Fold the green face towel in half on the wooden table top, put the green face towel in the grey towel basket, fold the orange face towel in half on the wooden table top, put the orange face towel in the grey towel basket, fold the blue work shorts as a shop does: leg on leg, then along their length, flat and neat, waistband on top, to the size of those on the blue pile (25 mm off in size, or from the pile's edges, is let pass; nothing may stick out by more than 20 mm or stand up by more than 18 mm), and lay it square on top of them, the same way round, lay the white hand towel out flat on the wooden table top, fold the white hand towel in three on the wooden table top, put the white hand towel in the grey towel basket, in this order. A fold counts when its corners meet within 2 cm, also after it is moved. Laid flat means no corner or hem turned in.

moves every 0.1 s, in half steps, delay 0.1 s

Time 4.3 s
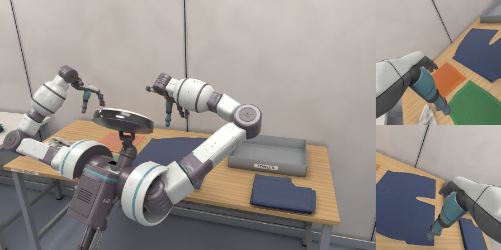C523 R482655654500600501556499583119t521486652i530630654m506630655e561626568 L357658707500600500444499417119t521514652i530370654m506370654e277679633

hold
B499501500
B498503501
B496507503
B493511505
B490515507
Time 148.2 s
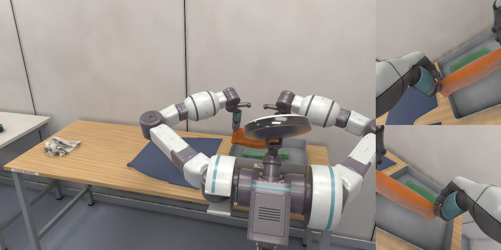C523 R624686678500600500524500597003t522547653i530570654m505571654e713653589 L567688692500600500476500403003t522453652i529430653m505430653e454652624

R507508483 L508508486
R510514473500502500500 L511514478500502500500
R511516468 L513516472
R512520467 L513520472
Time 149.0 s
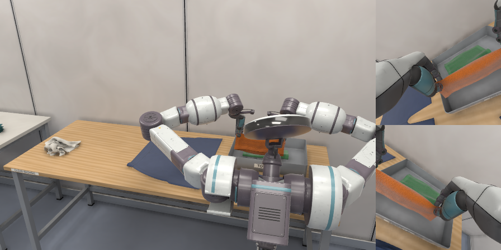C523 R628693668500600500526500597003t522547653i530570654m505571654e720656583 L571694684500600500474500403003t522453652i529430654m505430653e454653624

R510526480497502500500 L510528483500502500500
R509528481 L509528484
R509530484500502500500 L509528487500502500500
R509532487 L511532488
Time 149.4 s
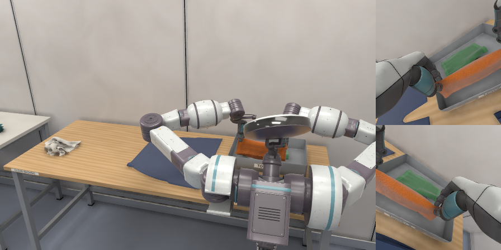C523 R630699664500600499527501596003t522547653i530570654m505571654e722658580 L573700680500600500473500404003t522453652i529430654m505430653e454656624

R510534490 L510534490
R509538491 L509536491
R508538493e509516491 L506538492
R506536495e509514491 L504538495
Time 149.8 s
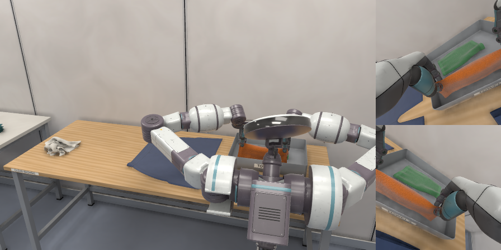C523 R632706662500600500527500596003t522547653i530570654m505571654e725663578 L575707678500600500473500404003t522453652i529430654m505430653e455657625

R504534501e506512495 L503534500e500518507
R505532511 L505532511e507520508
R506532519 L507532520
R507530525 L508530526
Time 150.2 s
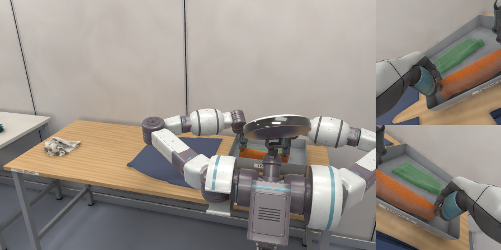C523 R633713663500600500527500596003t522547653i530570654m505571654e726665577 L576715679500600500473500404003t522453652i529430654m505430653e455661627

R508528526 L508528526
R507526525 L507526525
R507526525 L507526525
R507526525 L507526525
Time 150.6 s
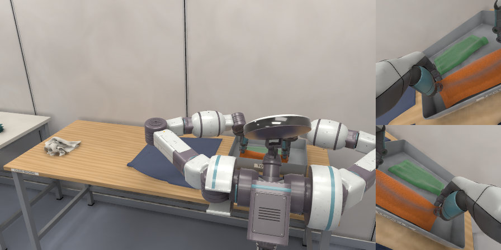C523 R635719668500600499527500596003t522548653i530570654m505571654e725669579 L578720684500600500473500404003t522453652i529430654m505430653e458663629

R507526525 L506528526
R507528525e496510505 L507526525e510518510
R507528525e495508506 L508528523
R508528523 L508530523
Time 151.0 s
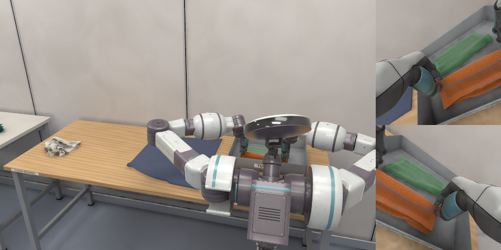C523 R636725673500600500527500596003t522548653i530570654m505571654e724672580 L579726689500600500473500404003t522453652i529430654m505430653e460666631

R507530520 L506530522
R506526519 L505526521
R505524516 L504524515
R503518512 L503518512
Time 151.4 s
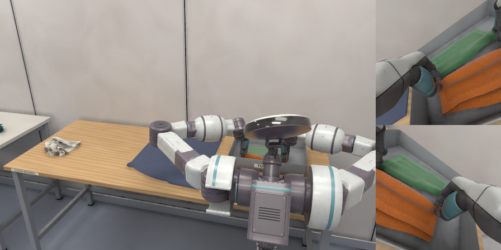C523 R637731678500600500527500596003t522548653i530570654m505571654e723675582 L580732694500600500473500404003t522453652i529430654m505430653e462668632

R501512508 L503510510
L502504504
hold
L500502500
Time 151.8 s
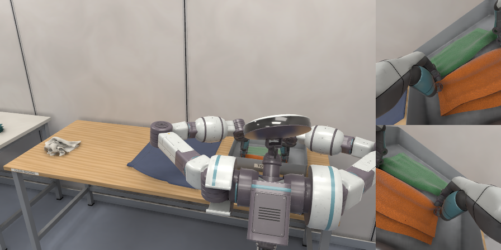C523 R638733679500600500527500596002t522548653i530570654m506570653e723676582 L581734695500600500473500404003t522453652i529430653m505430653e463669633

hold
hold
R500496497 L500496497
R499490494 L499490494
R498482489 L497482490
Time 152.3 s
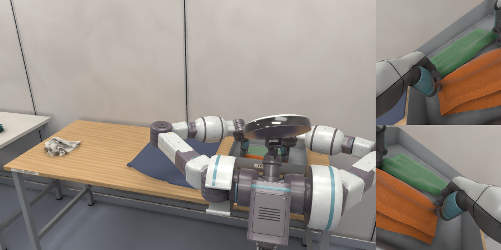C523 R638732679500600500527500596002t522548653i530570654m506570653e723676582 L581733695500600500473500404003t522453652i529430653m505430653e463669633

R496476485e504482495 L495476489
R495474484 L495472486
R495474484 L495474484
R496476482 L495476484
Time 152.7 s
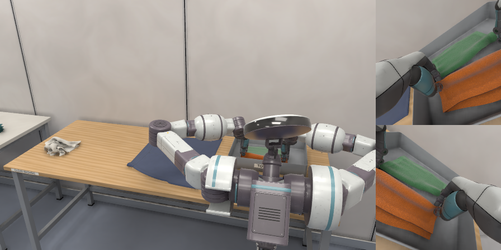C523 R637728676500600500527500596002t522548653i530570654m506570653e724673581 L580729692500600500473500404003t522453652i529430653m505430653e462667632

R496474482 L496476485
R494476481 L496476485e494498495
R494476481 L496476482
R494478481 L495478484
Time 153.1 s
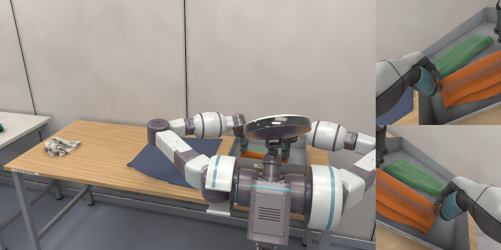C523 R636723672500600500527500596002t522548653i530570654m506570653e724671580 L579724690500600500473500404003t522453652i529430653m505430653e460665631

R494476481 L496476485
R494474481 L495476486
R494472481e501480496 L495474486
R494476481 L495478486
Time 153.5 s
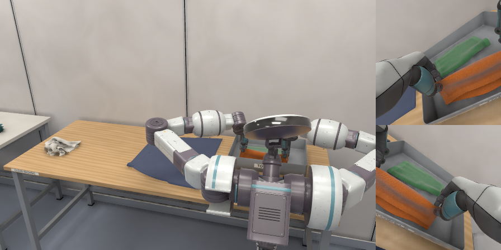C523 R635717668500600500527500596002t522548653i530570654m506570653e725669579 L578719686500600500473500404003t522453652i529430653m505430653e459663629

R494480481 L497484488
R494488481 L498492493
R496492482
R496496485 L500500500
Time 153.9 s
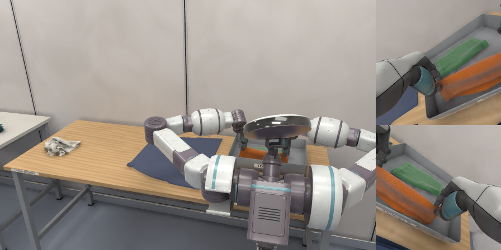C523 R633714664500600500527500596002t522548653i530570654m506570653e725666578 L577716684500600500473500404003t522453652i529430653m505430653e457661628

R497498488
hold
R500500497
L500500500
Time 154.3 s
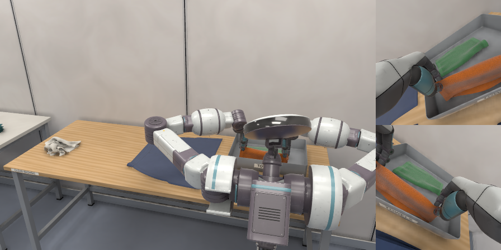C523 R633713661500600500527500596002t522548653i530570654m506570653e726666577 L577716684500600500473500404003t522453652i529430653m505430653e458661628

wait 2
R500504500 L500506500
R500512500 L500512503
R500520500 L502520504
R500524503 L502522507
R502524507e499506502 L503522510
